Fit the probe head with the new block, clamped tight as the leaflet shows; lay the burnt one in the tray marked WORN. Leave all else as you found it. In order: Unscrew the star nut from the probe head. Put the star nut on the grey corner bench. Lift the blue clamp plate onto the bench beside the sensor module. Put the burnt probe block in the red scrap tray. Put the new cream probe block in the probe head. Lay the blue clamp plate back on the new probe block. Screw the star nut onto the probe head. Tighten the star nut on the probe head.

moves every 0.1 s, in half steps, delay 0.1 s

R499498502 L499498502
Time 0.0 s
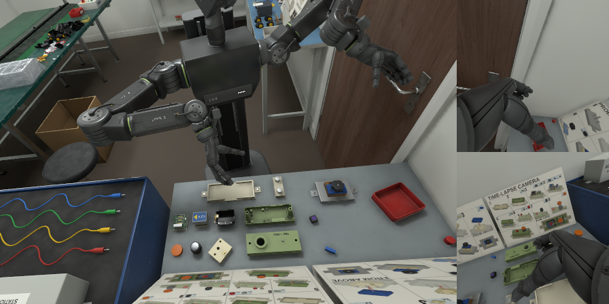C549 R490639352579558479459524412081t513490603i518589604m503590605r489590602l476588586e391607377 L596597380513552416404487477080t513510603i518411604m503411605r489410602l476412586e595569481

R499496502 L499496502
R499488502e500490500 L499486502e499488497
R499474502e500476500 L498474503e501474498
R499460502e500460500 L498458503e501458498
R498446503e500448500 L498446503e499446497
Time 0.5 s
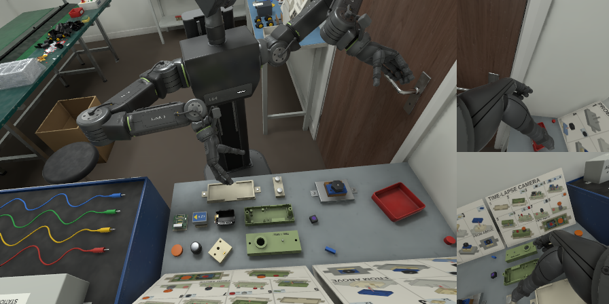C549 R490637352579558479459524412081t513490603i518589604m503590605r489590602l476588586e391606377 L596595380513552416404487477080t513510603i518411604m503411605r489410602l476412586e595568481

R498434503e500438500 L498434503e498438499
R497424501e499434502 L499424502e496434500
R497428501e500434500 L499428502e496436500
R497436501e500440500 L499436502e498440499
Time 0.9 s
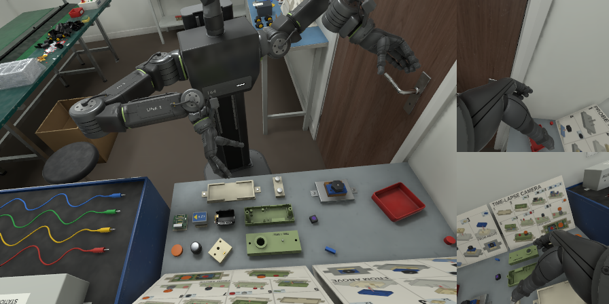C549 R490628352579558479459524412081t513490603i518589604m503590605r489590602l476588586e391597377 L596586381513552416404487477080t513510603i518411604m503411605r489410602l476412586e594559481

R499440502e500442500 L499440502e499442497
R499444502e500444500 L499444502e501442498
R499442502e500444500 L499442502e501442498
R499442502e500444500 L496442502e499442497
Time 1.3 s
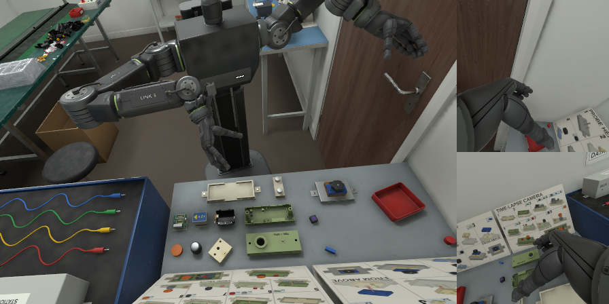C549 R490618352579558479459524412081t513490603i518589604m503590605r489590602l476588586e391588377 L596577380513552416404487477080t513510603i518411604m503411605r489410602l476412586e594550481

R499442502e500444500 L496442502e499444497
R499446502e500446500 L498444503e499444497
R498442503e500444500 L499442502e501442498
R498442503e500444500 L499442502e501440498
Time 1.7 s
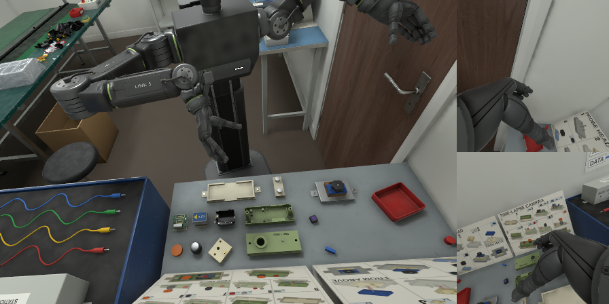C549 R490609352579558479459524412081t513490603i518589604m503590605r489590602l476588586e391579377 L596568380513552416404487477080t513510603i518411604m503411605r489410602l476412586e594541481

R498440503e500442500 L499440502e501440498
R499440502e500442500 L498440503e499440497
R499440502e500442500 L498440503e499440497
R499442502e500442500 L498440503e499440497
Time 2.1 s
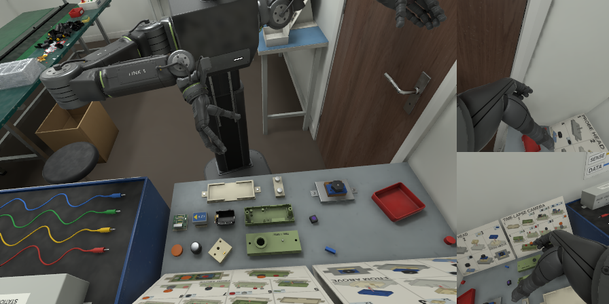C549 R490601352579558479459524412081t513490603i518589604m503590605r489590602l476588586e391570377 L596559380513552416404487477080t513510603i518411604m503411605r489410602l476412586e594532481

R499448502e500444500 L498448503e502442497
R499460502e500454500 L499458502e502450497
R499474502e500470500 L499474502e502466497
hold
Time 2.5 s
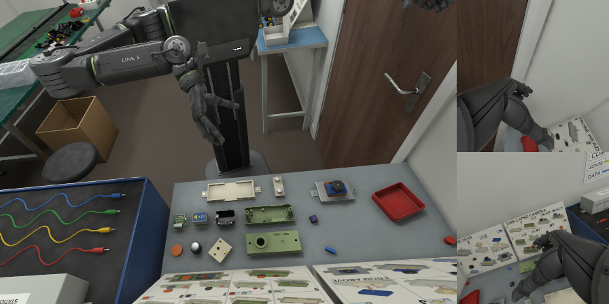C549 R490592352579558479459524412081t513490603i518589604m503590605r489590602l476588586e391561377 L596551380513552416404487477080t513510603i518411604m503411605r489410602l476412586e594523481

hold
hold
hold
B500500499
B501500491
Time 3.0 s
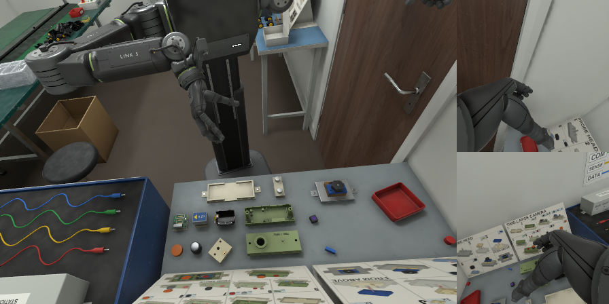C549 R490591352579558479459524412081t513490603i518589604m503590605r489590602l476588586e391560377 L596549380513552416404487477080t513510603i518411604m503411605r489410602l476412586e595521481

B502499479
B504499466
B505499454
B506498443
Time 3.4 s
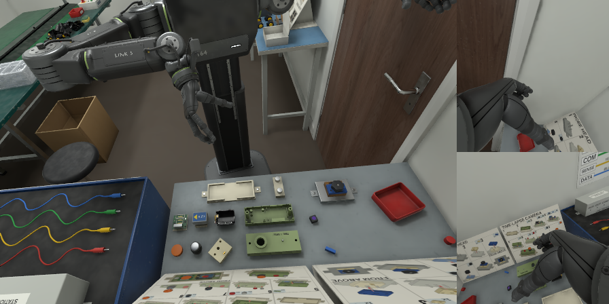C549 R484591351577558475454524415081t513490603i518589604m503590605r489590602l476588586e386560381 L592549373509552415403487482080t513510603i518411604m503411605r489410602l476412586e595521474

B507498434
B508498427
B508498423
R498498503 B508497421
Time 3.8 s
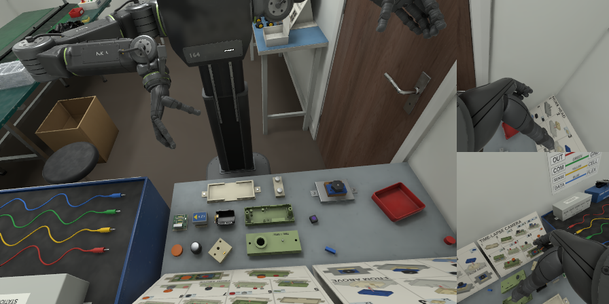C549 R461591349571558461439524425081t513490603i518589604m503590605r489590602l476588586e370560397 L571549351493552415401487500080t513510603i518411604m503411605r489410602l476412586e593521449

B508497422
B508497424
B507498430
B506498437
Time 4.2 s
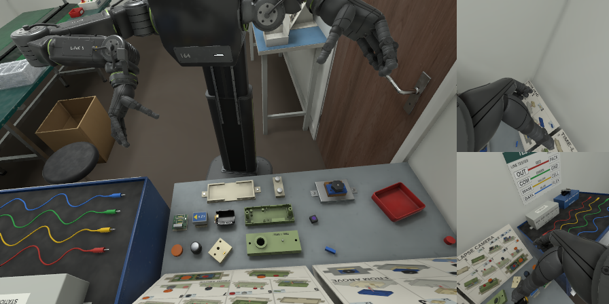C549 R432591352561558446424524440081t513490603i518589604m503590605r489590602l476588586e355560419 L540549329474552419403487523080t513510603i518411604m503411605r489410602l476412586e584521420

L501498506 B506498447
B505499458
B503500470
B501500484
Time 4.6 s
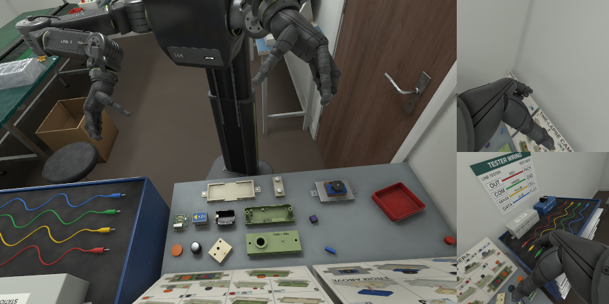C549 R413591359551558437415524453081t513490603i518589604m503590605r489590602l476588586e348560437 L516549319461552424408487538080t513510603i518411604m503411605r489410602l476412586e574521401

hold
hold
hold
hold
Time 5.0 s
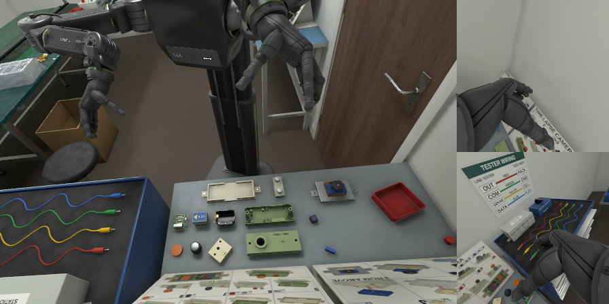C549 R411591360549558435414524456081t513490603i518589604m503590605r489590602l476588586e347560440 L512549317459552425409487540080t513510603i518411604m503411605r489410602l476412586e572521398

hold
hold
hold
hold
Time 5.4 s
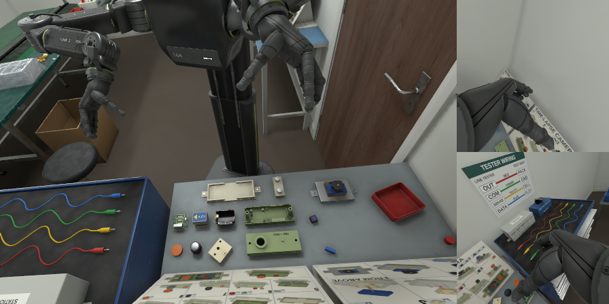C549 R411591360550558435414524456081t513490603i518589604m503590605r489590602l476588586e347560440 L512549317459552425409487540080t513510603i518411604m503411605r489410602l476412586e572521398

hold
Li501500500r500507501l500501501
Lm501500500r500532497l501517506
Li502500500m502500500r501553476l505544499
Lr502548460l506553476
Lr502525458l504537460
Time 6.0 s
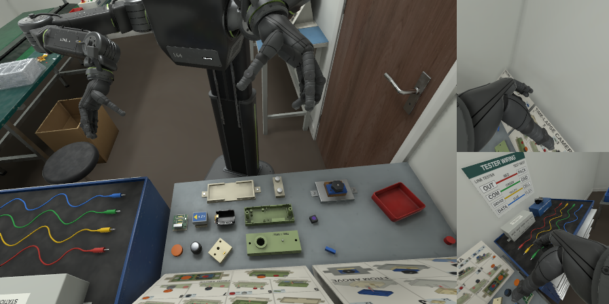C549 R411591360550558435414524456081t513490603i518589604m503590605r489590602l476588586e347560440 L512549317459552425409487540080t513510603i519411604m504411605r490441599l478430592e572521398

Lr501505474
Lr500500492l500500484
Lr500500496l501499495
Lr500500498
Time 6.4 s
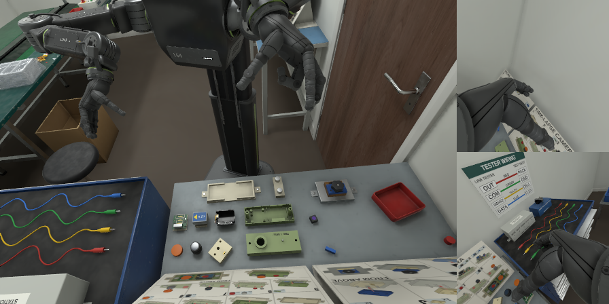C549 R411591360550558435414524456081t513490603i518589604m503590605r489590602l476588586e347560440 L512549317459552425409487540080t513511603i520411604m505411605r492466557l482467552e572521398

L499502502502502497500
L498510499506506494500l500500499e501508491
L497518498511512490500e505518484
L494528494517520485500e511530479
L495538492522526480500e514538473
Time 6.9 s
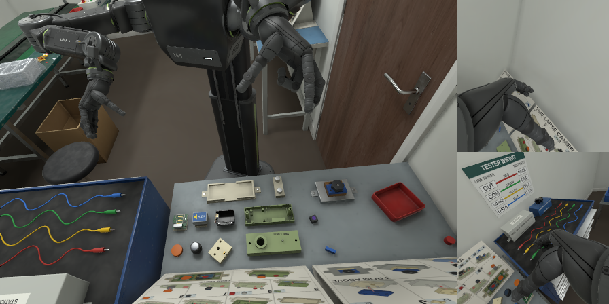C549 R411591360550558435414524456081t513490603i518589604m503590605r489590602l476588586e347560440 L512551317459555427410488542080t513511603i520411604m505411605r492466556l482467550e573522397

L495548490528534475500e515548469
L497558489530540471500e518560467
L499568490532548468500e520570465
L503576492535556467500e523582467
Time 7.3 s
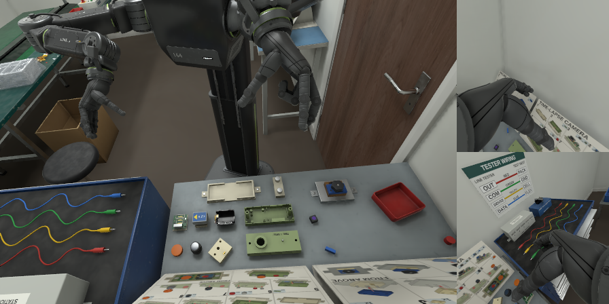C549 R411591360550558435414524456081t513490603i518589604m503590605r489590602l476588586e347560440 L511558316456569443417492555080t513511603i520411604m505411605r492466555l482467550e575529393

L507584493536564466500e524592470
L514592497536570466500e524598477
L522600499533576466500e522606483
L530606505531582470500e523614493
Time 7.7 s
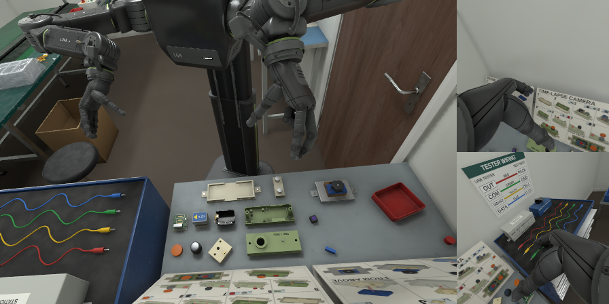C549 R411591360550558435414524456081t513490603i518589604m503590605r489590602l476588586e347560440 L512571315456585472437493577080t513511603i520411604m505411605r492466555l482467550e578543388

L540612508527586472500e522620502
L550618515522590476500e520626513
L559622518517590480500e514624523
L570628525511590483500e513622539
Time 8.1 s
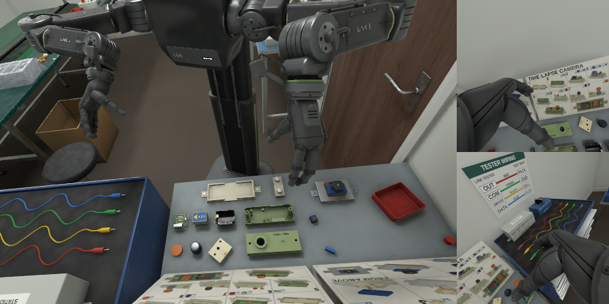C549 R411591360550558435414524456081t513490603i518589604m503590605r489590602l476588586e347560440 L517589316465594504475487596080t513511603i520411604m505411605r492466555l482467550e582561388

L577630532506588487500e510616551
L584632539499586490500e507610561
L589634546493582493500e503602570
L594634554489578495500e501594581
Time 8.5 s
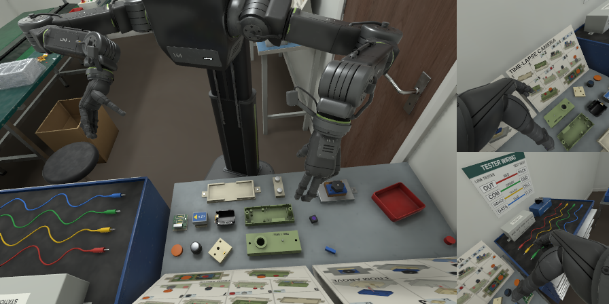C549 R411591360550558435414524456081t513490603i518589604m503590605r489590602l476588586e347560440 L529609320479595522520482596080t513511603i520411604m505411605r492466555l482467550e584580395

L594630561483572497500e496586585
L595626567480566497500e493576587
L592620572479560496500e490566588
L589612577477554495500e488554587
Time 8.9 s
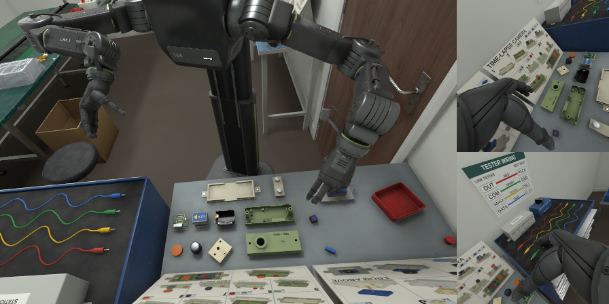C549 R411591360550558435414524456081t513490603i518589604m503590605r489590602l476588586e347560440 L544630329489597522556488582080t513511603i520411604m505411605r492466555l482467550e583595408

L583602578477548495500e487544584
L577592577477540495500e486536579
L568580573480534494500e486528571
L559568568481528493500e489520564
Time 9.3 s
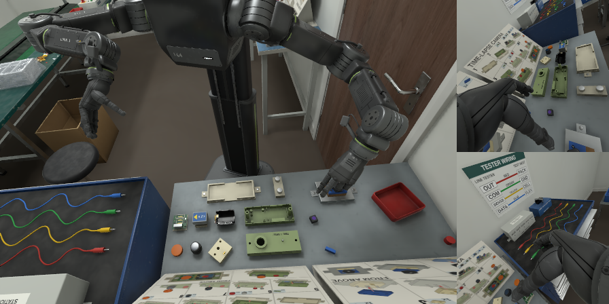C549 R411591360550558435414524456081t513490603i518589604m503590605r489590602l476588586e347560440 L557647340495599512576496565080t513511603i520411604m505411605r492466555l482467550e581603422

L549556561484524495500
L539542550487518494500
L529530540490514496500
L519518526
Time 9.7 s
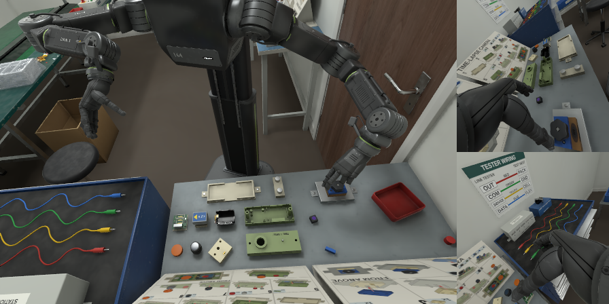C549 R411591360550558435414524456081t513490603i518589604m503590605r489590602l476588586e347560440 L566656349498600503584500555080t513511603i520411604m505411605r492466555l482467550e580606431

L509510515497504498500
hold
hold
hold
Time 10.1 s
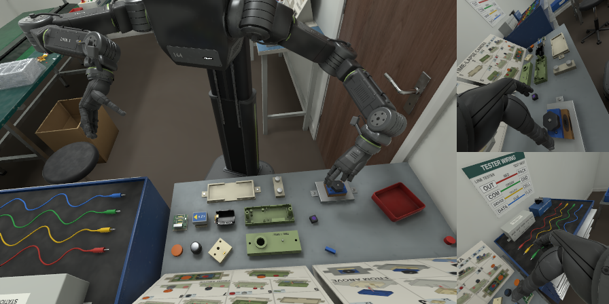C549 R411591360550558435414524456081t513490603i518589604m503590605r489590602l476588586e347560440 L569659352500600500586500552080t513511603i520411604m505411605r492466555l482467550e579607434

hold
hold
hold
L500496504
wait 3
L499500502i500501500
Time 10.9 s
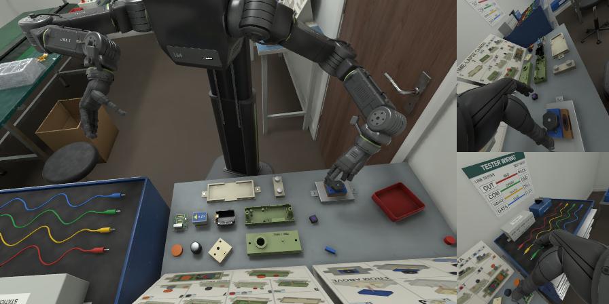C549 R411591360550558435414524456081t513490603i518589604m503590605r489590602l476588586e347560440 L569659352500600500586500552080t513511603i520411604m505411605r492466555l482467550e579607434

L503516502500502500500t500494501i500509501m500506500e506492494
L506534501t500489501i500514501m500512500e509488489
L511554502500504500500t500489501i500513501m500512500e506494487
L511564502t500489500i500505500m500511500e498506485
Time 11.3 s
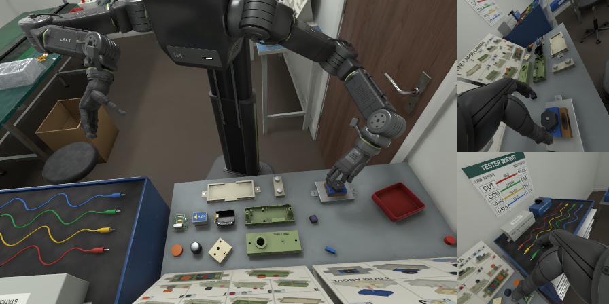C549 R411591360550558435414524456081t513490603i518589604m503590605r489590602l476588586e347560440 L569662352500600500586500551070t513503604i520422605m505419605r492466555l482467550e579606433

L508564503t500495500i500503500m500505500
L505556503t500498500i500500499m500501500
L502538504t500489500i500507500m500505500r500500499l500500499
L500520504498500499500t500498500i500501500m500501500r500501500l500501500
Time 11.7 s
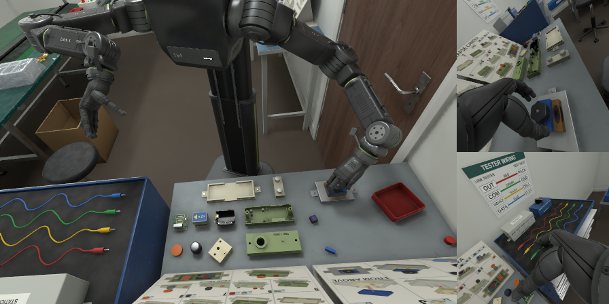C549 R411591360549558435414524456081t513490603i518589604m503590605r489590602l476588586e347560440 L571672352500600500587500550058t513496604i520426605m505425605r492466555l482467550e579608431

L498508503t500491500i500504501m500505500r500500499l500500499
Lt500504500i500498500m500499500r500500501l500500501
hold
hold
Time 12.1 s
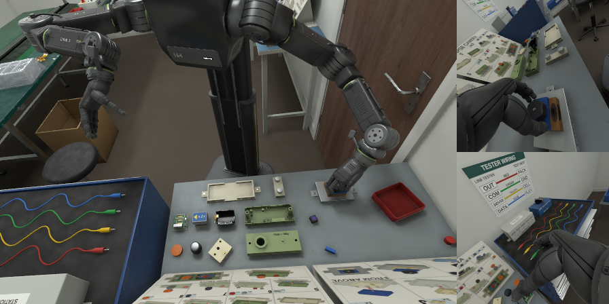C549 R411591360550558435414524456081t513490603i518589604m503590605r489590602l476588586e347560440 L570673352500600500587500550049t513491605i520429606m505428605r492466555l482467550e578609430

Lt500493500i500505500m500507500
Lt500489500i500511500m500512500
Lt500489500i500512500m500512500
Lt500489500i500512500m500512500
